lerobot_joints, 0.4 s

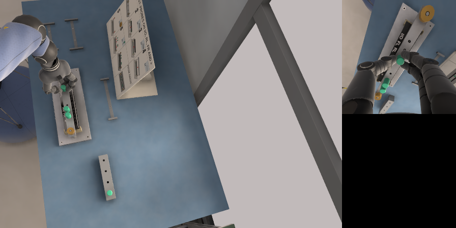R joints 123 44 -123 133 -68 12 131, 564 -223 967, 0 0 -100, 73 68 0, 7, tips 0 -16 176, 15 13 178, -15 14 178. Torso joints 650. Base. Camera 876 -682 2002, 13 36 -93, 99 6 16
{"j1.pos": 123.5, "j2.pos": 44.1, "j3.pos": -122.7, "j4.pos": 133.3, "j5.pos": -68.4, "j6.pos": 11.5, "j7.pos": 131.4, "grip.pos": 5, "thumb_x.pos": 0.0, "thumb_y.pos": -16.1, "thumb_z.pos": 176.1, "index_x.pos": 15.2, "index_y.pos": 13.0, "index_z.pos": 178.2, "middle_x.pos": -15.2, "middle_y.pos": 14.2, "middle_z.pos": 178.1, "t1.pos": 650.1, "forward.pos": 0.0, "left.pos": 0.0, "turn_left.pos": 0.0}

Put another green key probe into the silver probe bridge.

{"j1.pos": 123.5, "j2.pos": 44.1, "j3.pos": -122.7, "j4.pos": 133.3, "j5.pos": -68.4, "j6.pos": 11.6, "j7.pos": 131.4, "grip.pos": 13, "thumb_x.pos": 0.0, "thumb_y.pos": -23.8, "thumb_z.pos": 176.5, "index_x.pos": 15.2, "index_y.pos": 20.9, "index_z.pos": 178.4, "middle_x.pos": -15.2, "middle_y.pos": 21.7, "middle_z.pos": 178.3, "t1.pos": 650.1, "forward.pos": 0.0, "left.pos": 0.0, "turn_left.pos": 0.0}
